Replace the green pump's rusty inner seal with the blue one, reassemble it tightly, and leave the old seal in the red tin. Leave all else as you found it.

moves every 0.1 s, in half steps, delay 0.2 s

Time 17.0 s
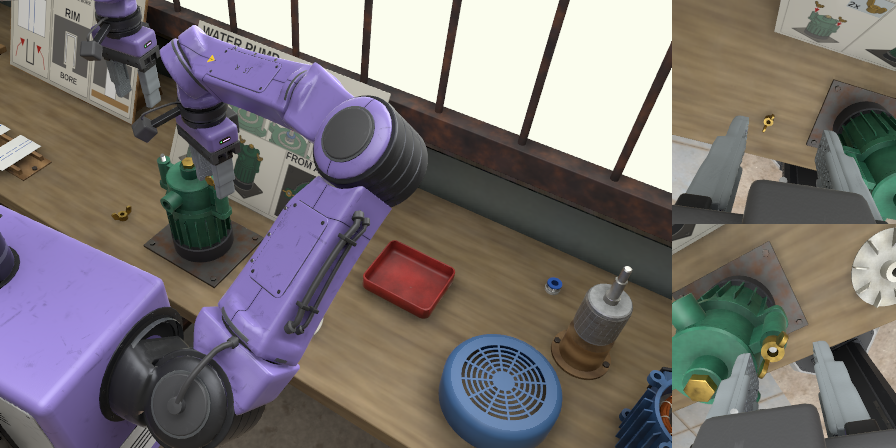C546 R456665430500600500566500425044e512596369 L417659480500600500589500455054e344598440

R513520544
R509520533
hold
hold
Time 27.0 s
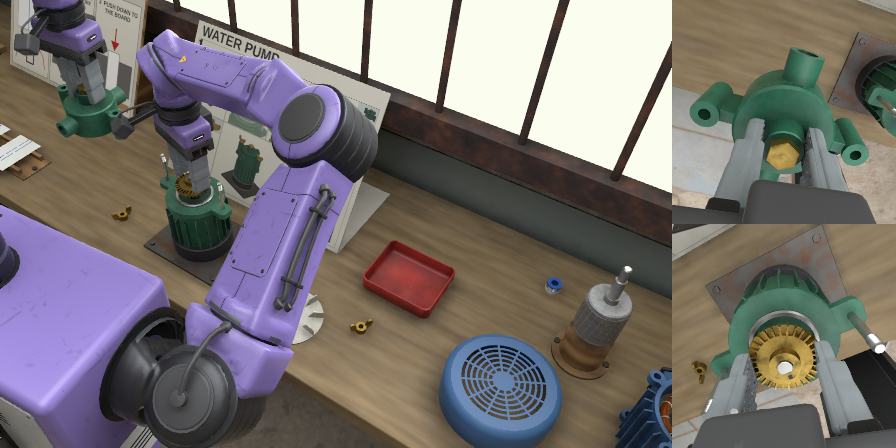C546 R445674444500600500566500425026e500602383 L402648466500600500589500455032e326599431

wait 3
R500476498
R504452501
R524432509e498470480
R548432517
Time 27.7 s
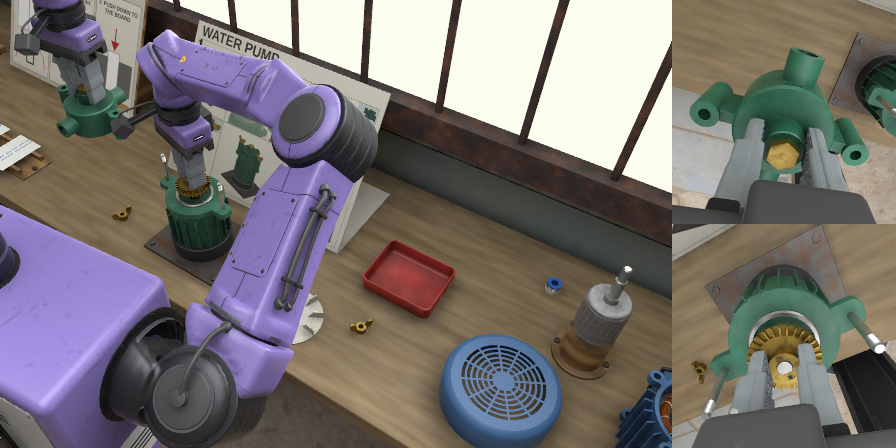C546 R445673444500600500566500425022e500601382 L402648466500600500589500455032e326599431

R588464521 L502494498
R613504513
R624548497
R622578477
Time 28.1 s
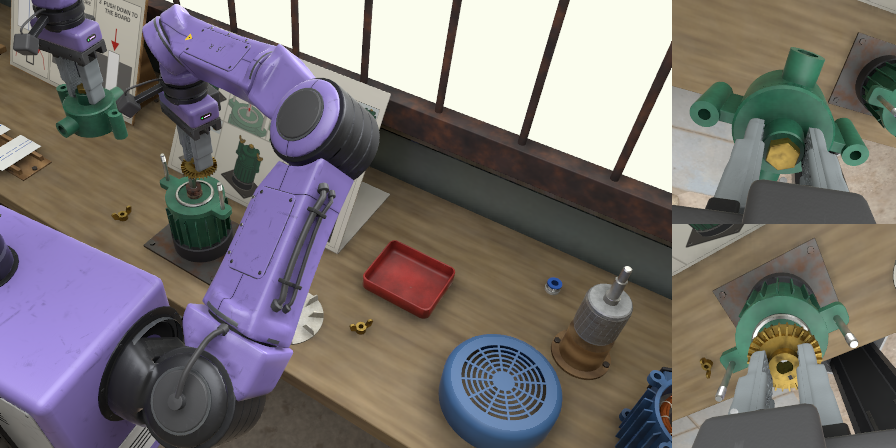C546 R452664446500600500566500425022e503598379 L402648465500600500589500455032e326599431

R608598457
R597608445
R584616440
R575624439
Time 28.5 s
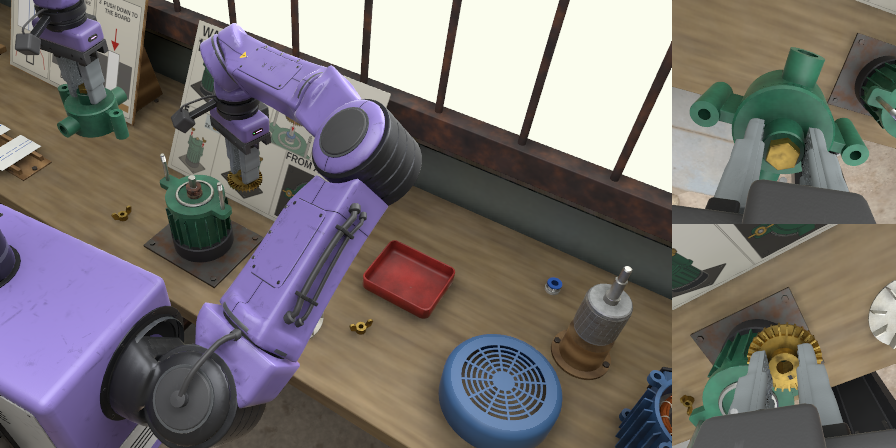C546 R471676444500600500566500425022e516603373 L402648466500600500589500455032e326599431

R562630446
R548630455
R530614469
R515590483
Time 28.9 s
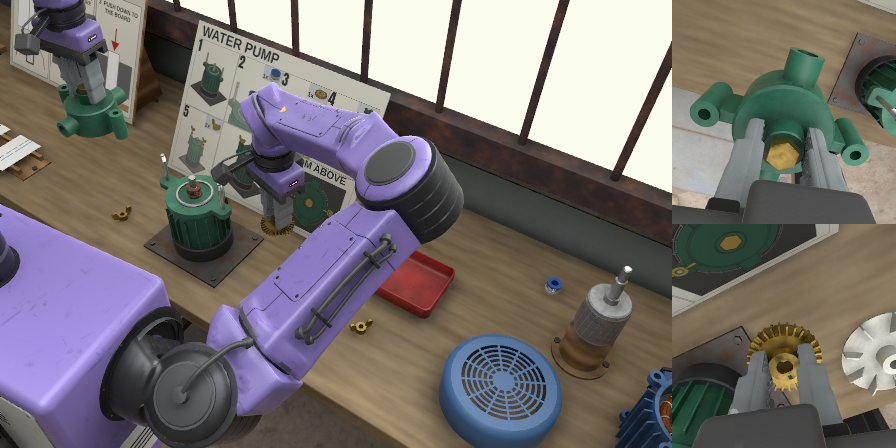C546 R482695435500600500566500425022e525611369 L402648466500600500589500455032e326599431

R504556491
R501528496502500500522
hold
hold
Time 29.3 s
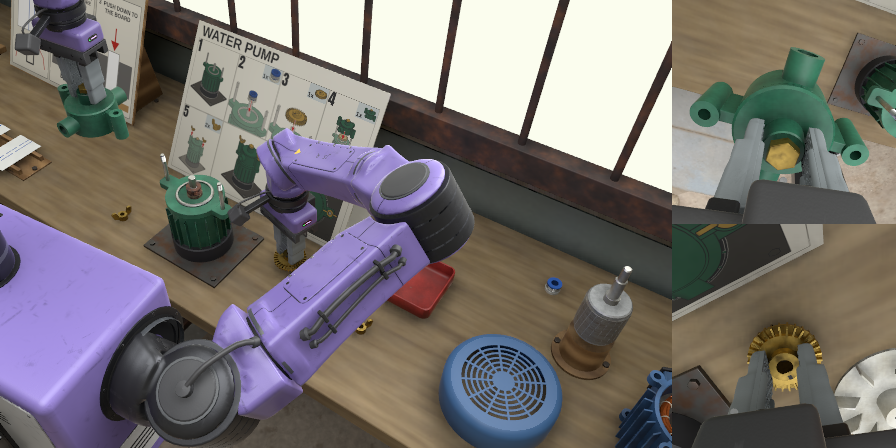C546 R485709432500600500566500425022e527616370 L402648466500600500589500455032e326599431

hold
R500498500
R500486500
R498466500
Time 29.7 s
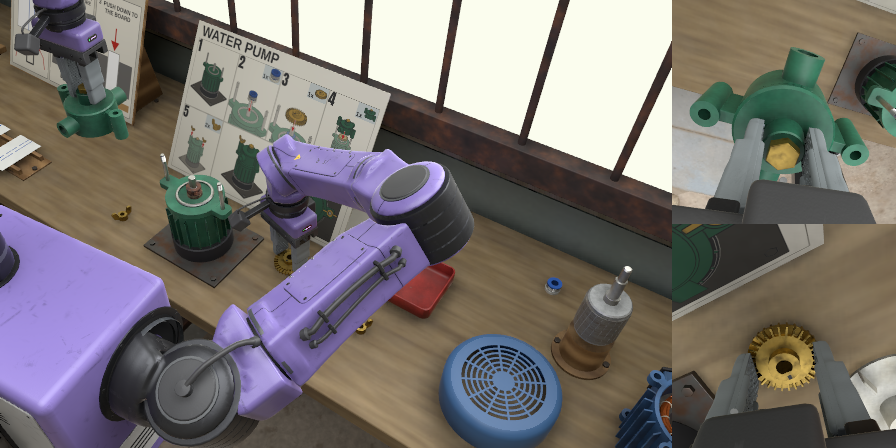C546 R485709432500600500566500425044e527616370 L402648466500600500589500455032e326599431

R490436502
R480410504
R463390510
R450382516
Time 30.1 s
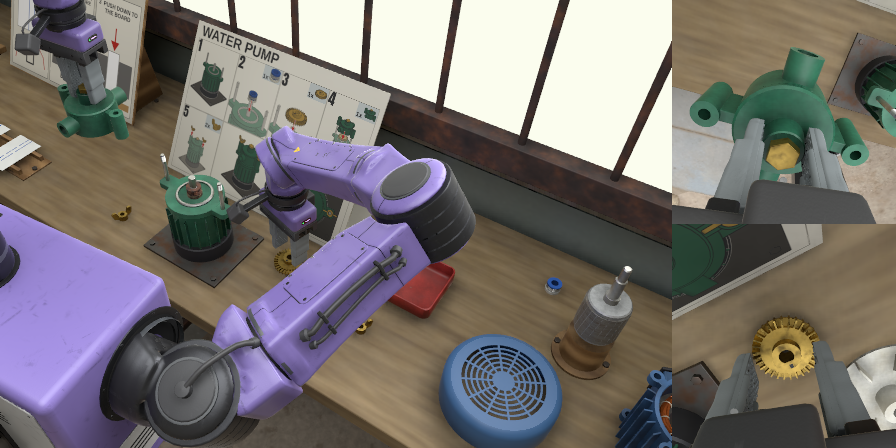C546 R484702433500600501566501425044e526613368 L402648466500600500589500455032e326599431

R437380521e455444511
R429380523
R423384524
R417388525
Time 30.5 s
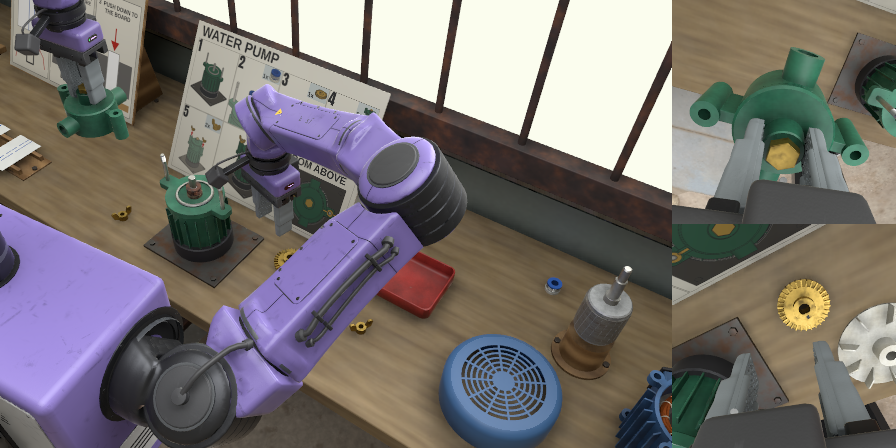C546 R476684436500600501566500425044e521605369 L402648466500600500589500455032e326599431

R409398525
R399410527
R389438527
R385472526
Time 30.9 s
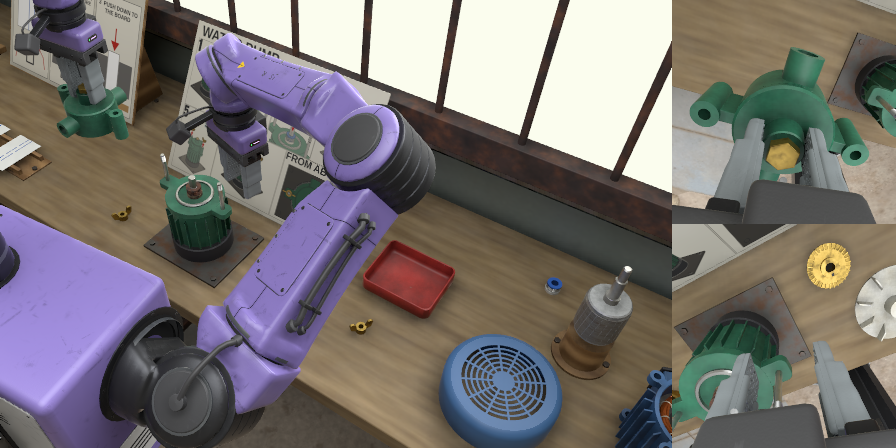C546 R463668440500600500566500425044e511598373 L402648466500600500589500455032e326599431

R402508520
R429532515
R463532508
R484522503
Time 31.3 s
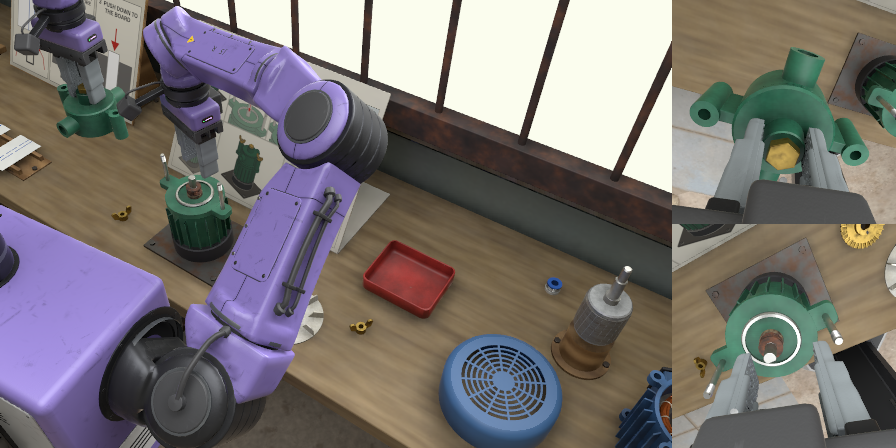C546 R447666443500600500566500425044e501598380 L402648466500600500589500455032e326599431

hold
hold
hold
hold
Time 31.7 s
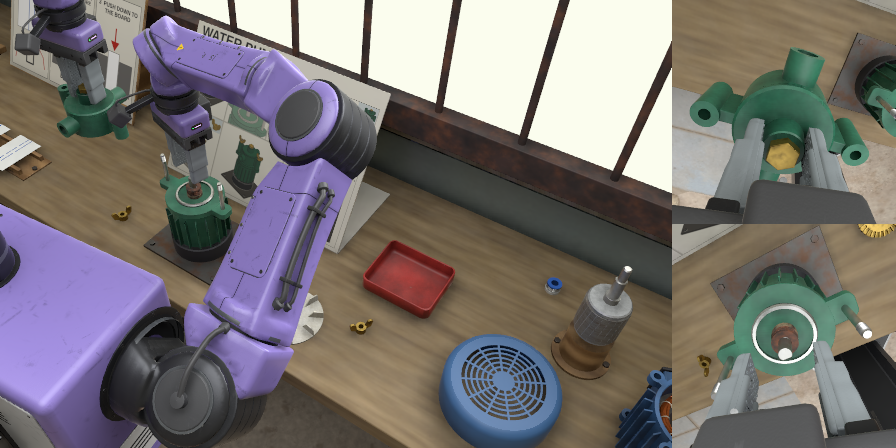C546 R445669444500600500566500425044e500599381 L402648466500600500589500455032e326599431

R502522498
R502546498
R502564498
R500564498e501522514
R500546498
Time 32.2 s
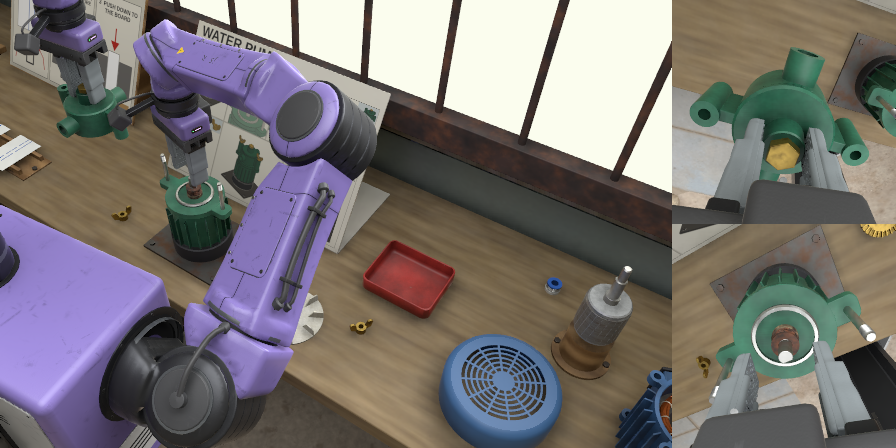C546 R445672444500600500566500425044e500601383 L402648465500600500589500455031e326599431

R500526498500500500500
hold
hold
hold
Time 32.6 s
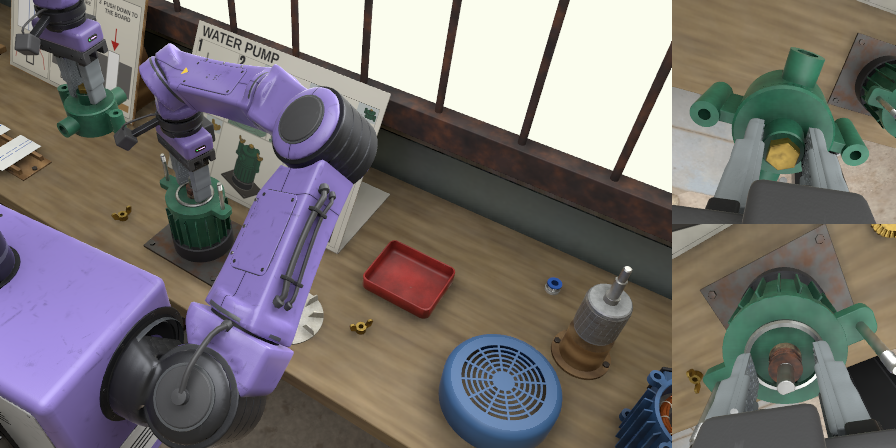C546 R445679444500600500566500425044e500603384 L402648466500600500589500455031e326599431

R500498498500500500460
R500498498500500500460
R500498498500500500460
R500498498500500500490
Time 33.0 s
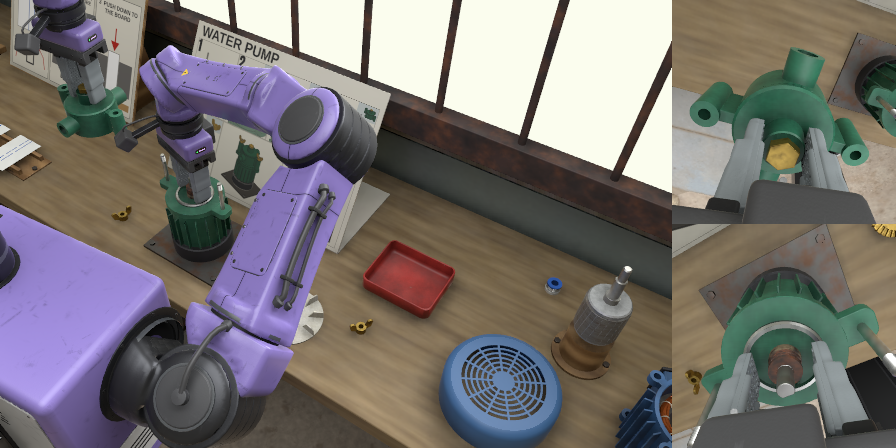C546 R445680444500600500566500425023e500603384 L402648466500600500589500455031e326599431

R500498498500500500490
R500498498500500500490
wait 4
R500482500
R500464500
R502440500
R504426499
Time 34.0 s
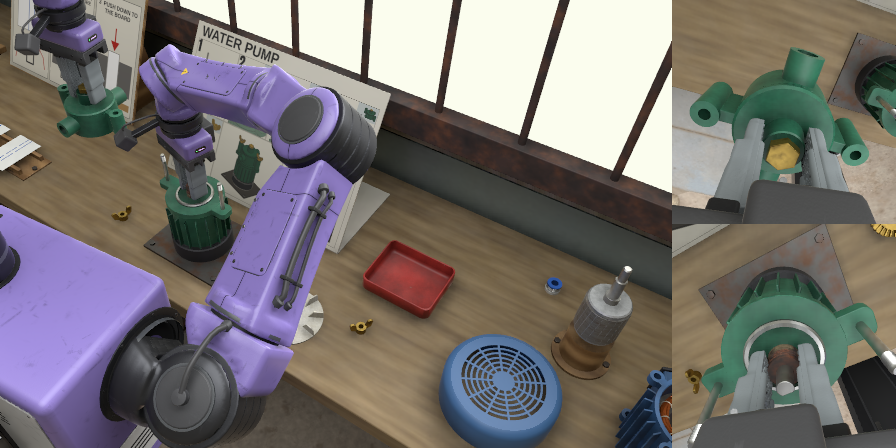C546 R445678444500600500566500425023e500603384 L402648466500600500589500455031e326599431

R524422497502504500500
R548428496500506500500
R586450492500512500500
R614478487500516500500
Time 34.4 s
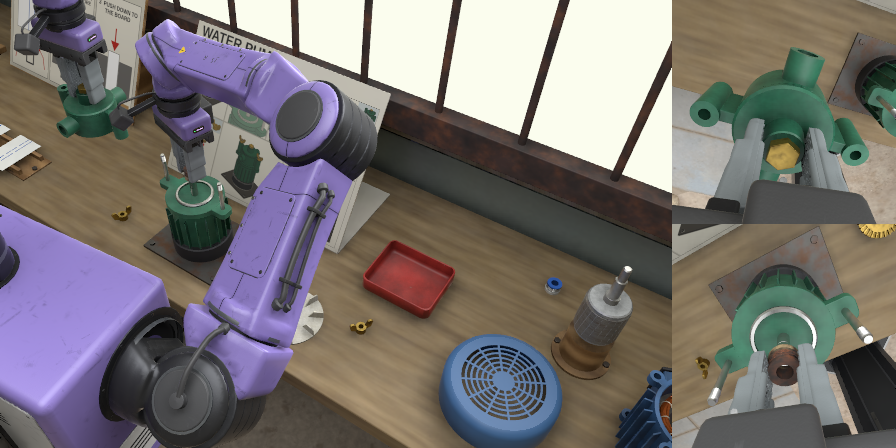C546 R447667444500600500565500424023e501598380 L402648466500600500589500455031e326599431

R632510479500520500500
R637532472500522500500
R634546468500524500500e576514441
R632554465498524500500
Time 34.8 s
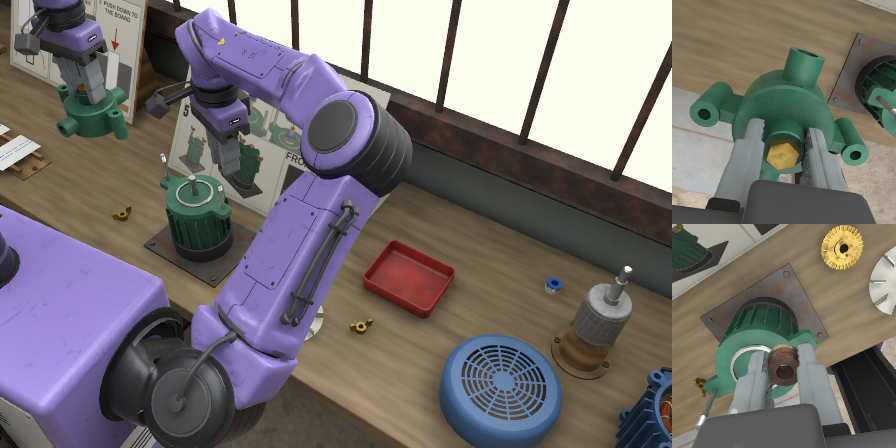C546 R465666442499600501558501419023e512598372 L402648466500600500589500455031e326599431

R631558463498524498500
R631560461498524498500
R630560459500522498500
R628562459500522500500
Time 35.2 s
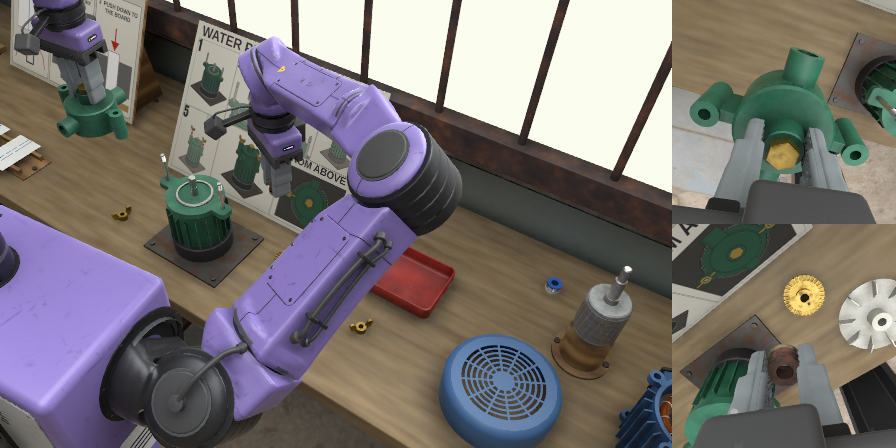C546 R485674437499600500547500412023e523601363 L402648466500600500589500455031e326599431

R628562459500522500500
R628562459500524500500
R629562461500524498500
R626562460500522498500
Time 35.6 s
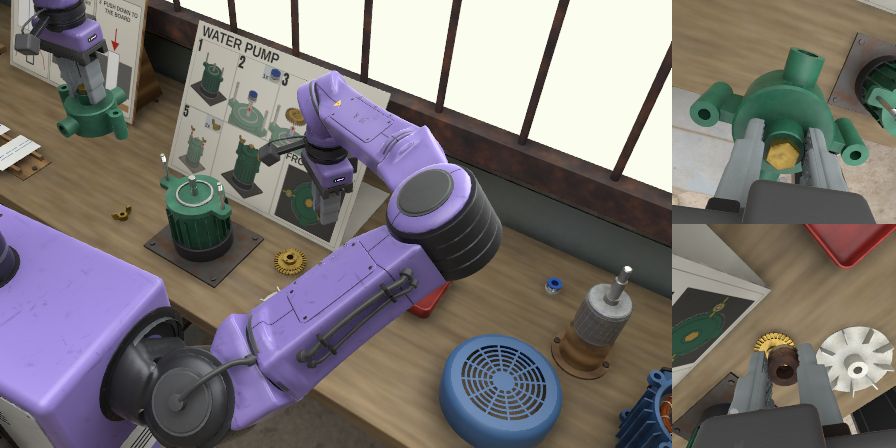C546 R505684431499600500537501407023e532607354 L402648466500600500589500455031e326599431

R629562461500520498500
R624560460500516500500
R611552465
R590544471
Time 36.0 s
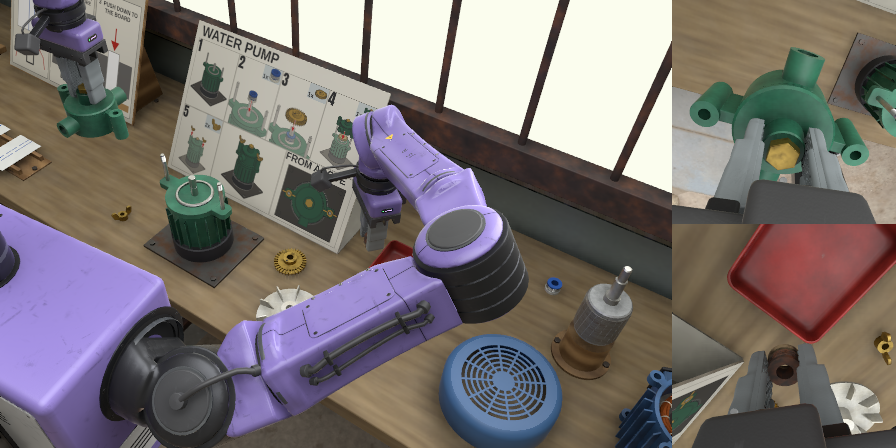C546 R525693425499600500526500403023e537613346 L402648466500600500589500455031e326599431

R559528482500502498500
hold
R511504496
hold
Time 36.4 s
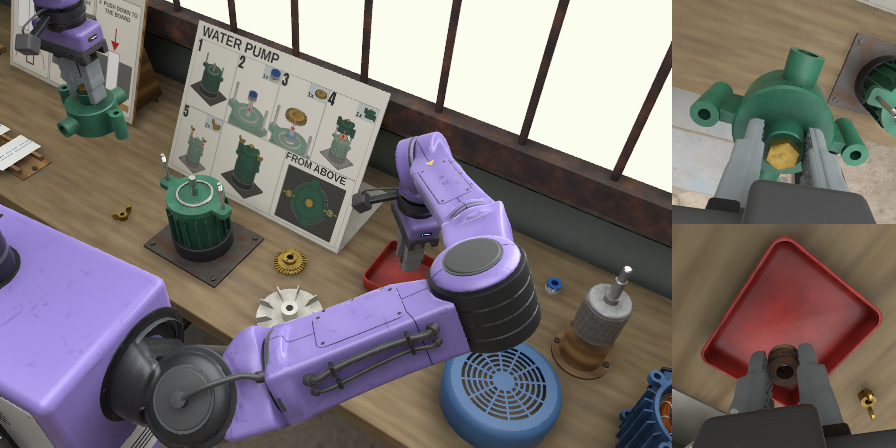C546 R536699422499600500524500403023e539616343 L402648465500600500589500455031e326599431

hold
hold
R500524498
R500550498
R500566498
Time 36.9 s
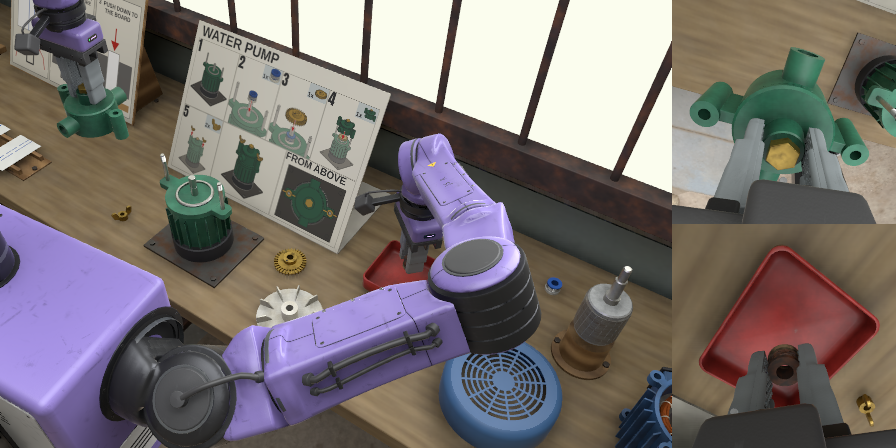C546 R537699422500600500524500403023e539616343 L402648466500600500589500455031e326599431

R500562500
R500542500
R500522500502500500517
hold
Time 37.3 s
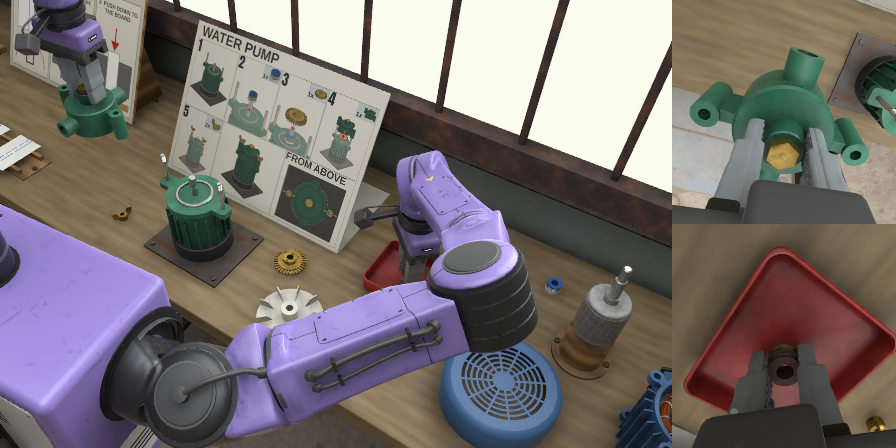C546 R537709422500600499524500403023e540620345 L402648466500600500589500455031e326599431

hold
R500500498
R500496498
R500472498
R505446497
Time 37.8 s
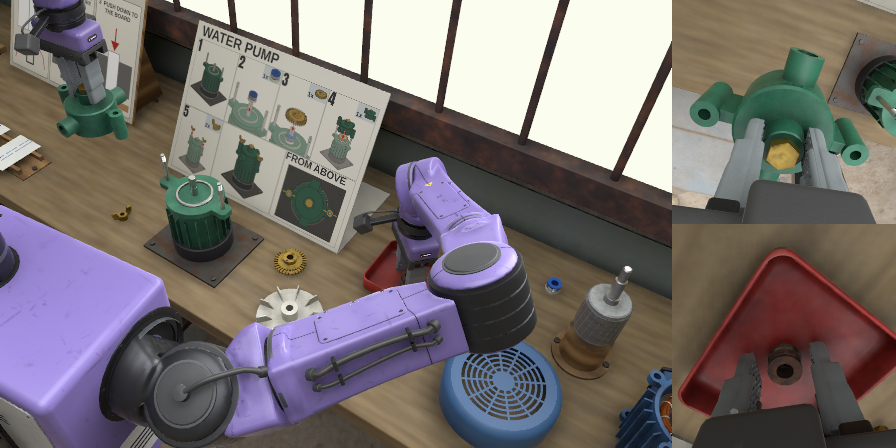C546 R537710422500600500524500403040e540620345 L402648466500600500589500455031e326599431

R528422496501506496500
R558414492501512494500
R598424490501518487500
R630442485501522485500
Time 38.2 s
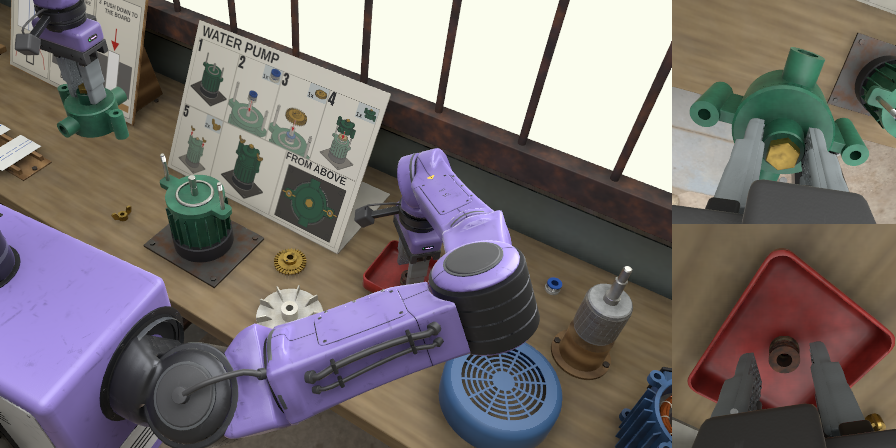C546 R538702422501600501523500403040e540617342 L402648466500600500589500455031e326599431

R652460483502526481500
R660472481502528481500
R663480480502528479500
R665486480500528480500
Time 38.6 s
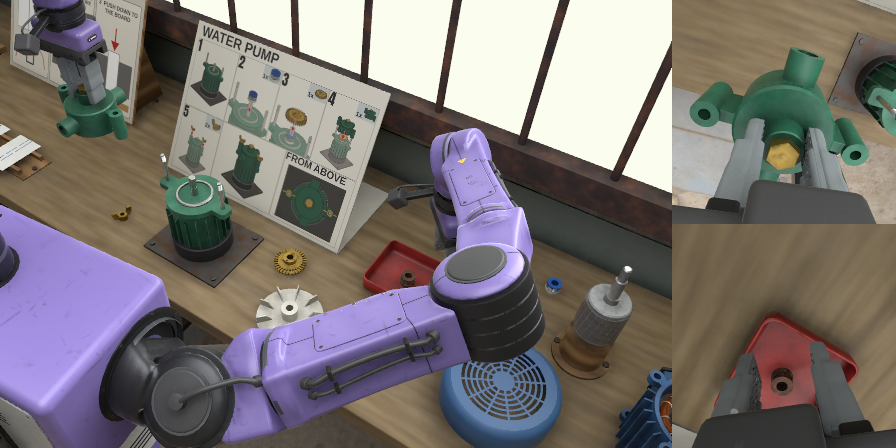C546 R557693420508600501511500401040e540616340 L402648466500600500589500455031e326599431

R665494480500528480500
R660506481498526480500
R631526483499520484500
R596542488
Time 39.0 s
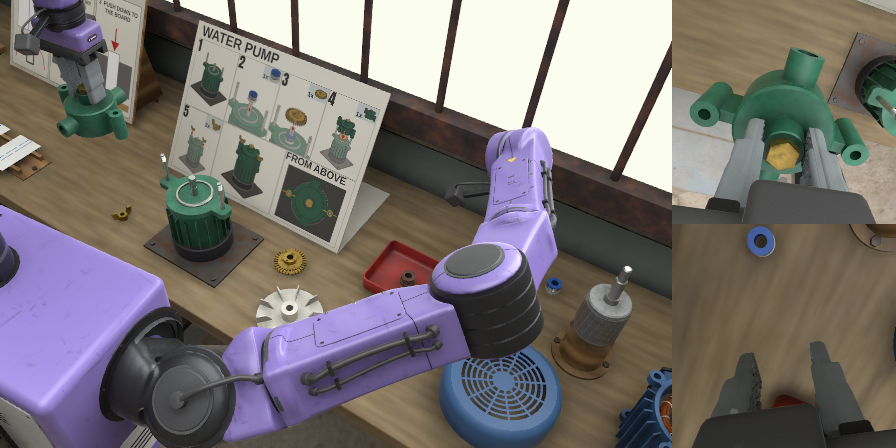C546 R582691418518598500496500400040e540618344 L402648465500600500589500455031e326599431

R556540493
R528526496501502496500
hold
hold
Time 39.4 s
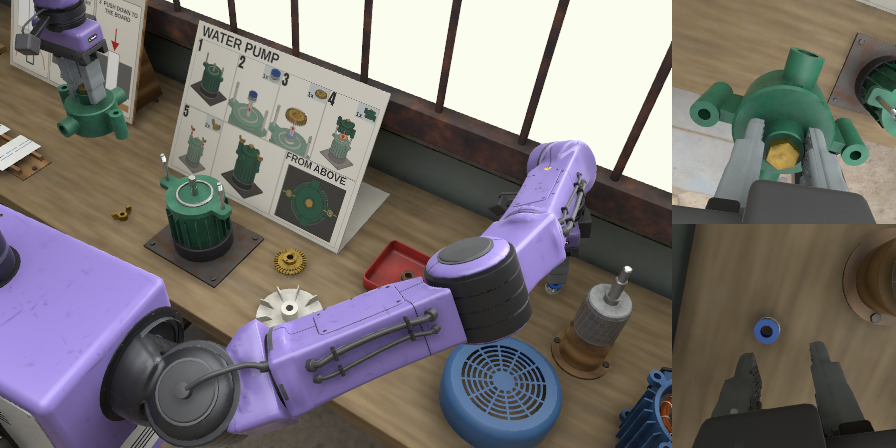C546 R597696416523597497489500401040e540623349 L402648466500600500589500455031e326599431

hold
hold
R509528514
R516552527
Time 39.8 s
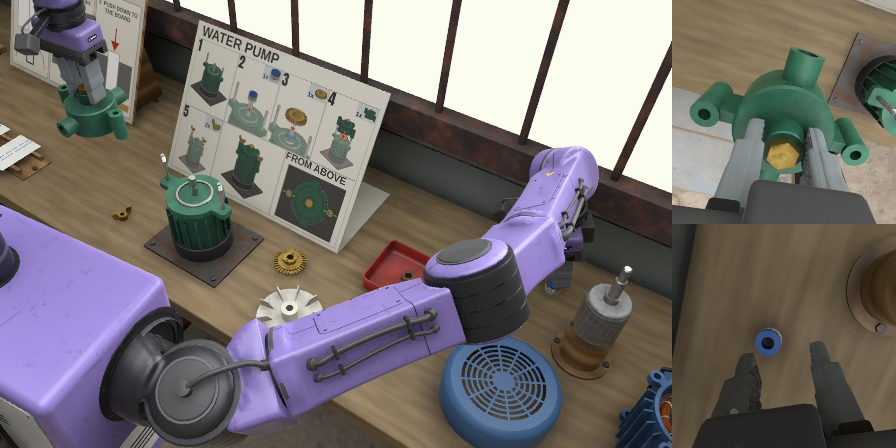C546 R598697416524597498489500401040e540623349 L402648466500600500589500455031e326599431

R516568527
R512564520
R504552509
R502538502
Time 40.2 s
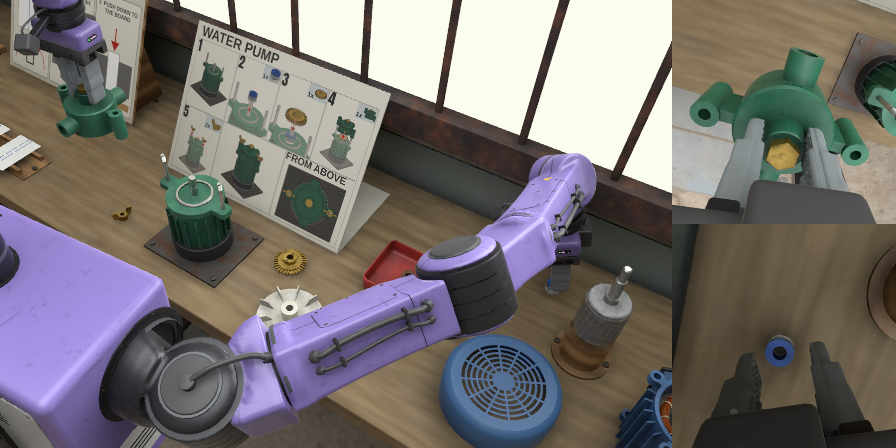C546 R600705420523597497489500401040e538629356 L402648466500600500589500455031e326599431

R500522498
R500512498
hold
hold
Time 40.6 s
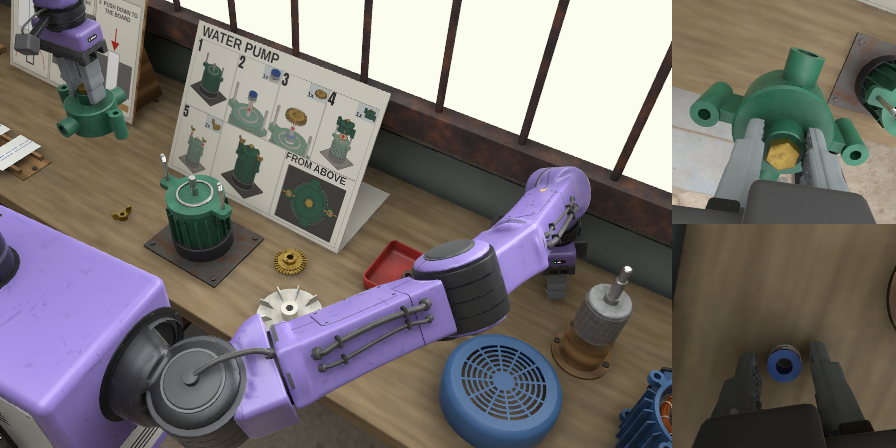C546 R600710420524597498489500401040e538632357 L402648465500600500589500455031e326599431

hold
R500498498500500500460
hold
hold
R500500500
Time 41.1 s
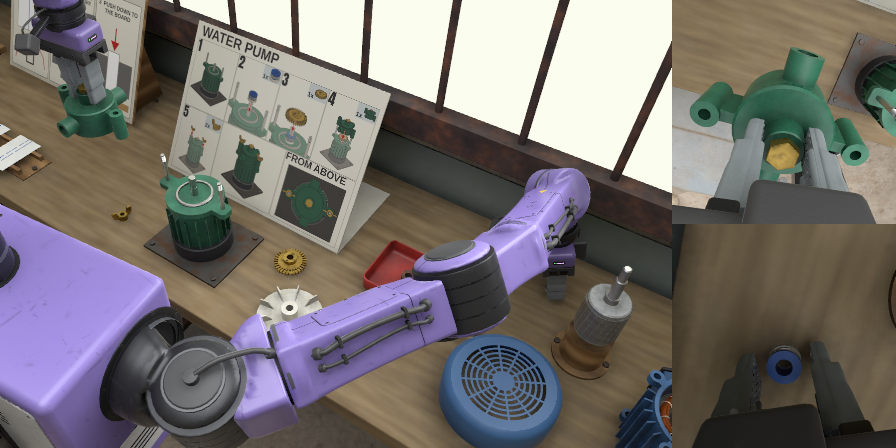C546 R600710420524597498489500401022e538632357 L402648466500600500589500455031e326599431

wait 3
R500484498
R500468498
R500450498
R494438499
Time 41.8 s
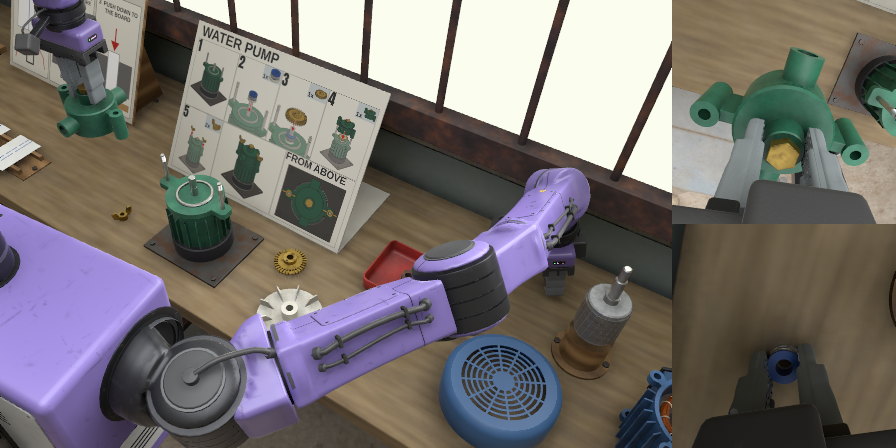C546 R600710420524597498489500401022e538632357 L402648466500600500589500455031e326599431

R472422504500498500500
R444412507500492500500
R409414513498484500500
R379426517498476500500
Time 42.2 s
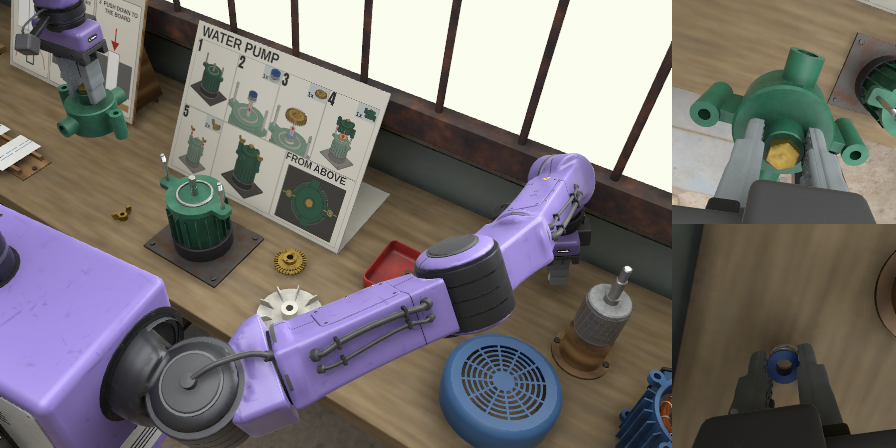C546 R598700420524597498490501401022e539625354 L402648466500600500589500455031e326599431

R357440521498470500500
R348452523500466500500
R344458524500464502500
R342462525500464502500
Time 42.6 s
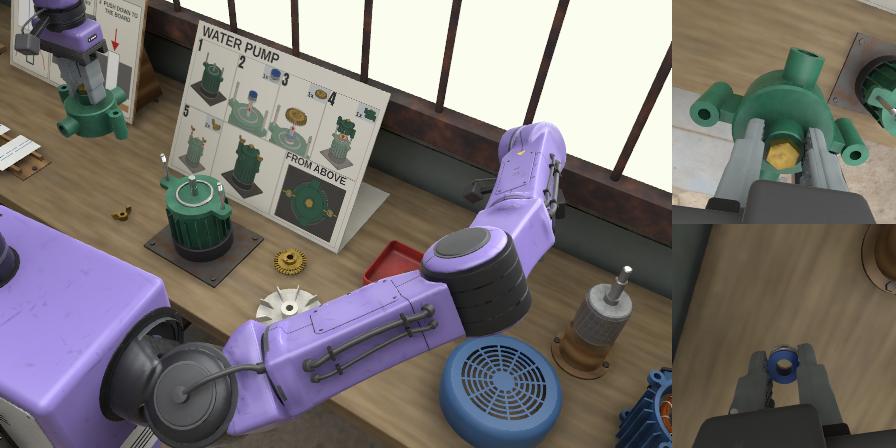C546 R581689423525597501502500400022e538615346 L402648465500600500589500455031e326599431

R342462525498464502500
R340462525498466502500
R340462527498466500500
R340464525500466500500
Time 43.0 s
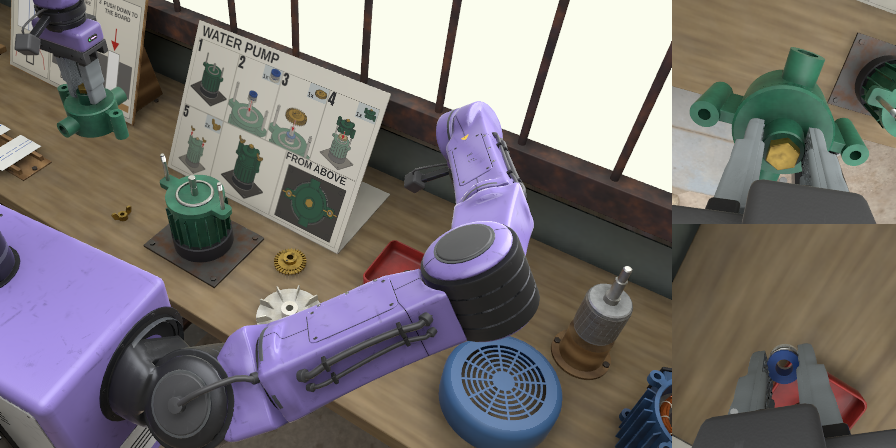C546 R557683427524597505520500402022e536609343 L402648465500600500589500455031e326599431

R340464525500464500500
R342464525500464502500
R340464525500464502500
R340466525500464502500
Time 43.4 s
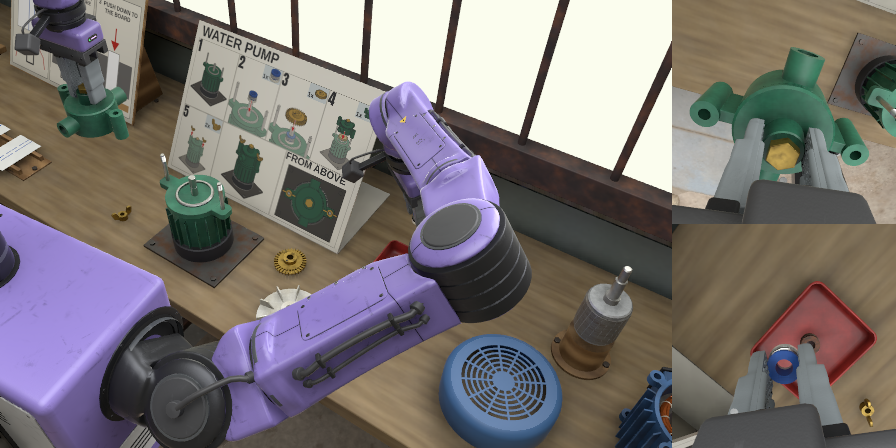C546 R533677431523597509538500407022e533603346 L402648466500600500589500455031e326599431

R340466525500464502500
R340464525500464502500
R340464525500464502500
R340464525500466502500
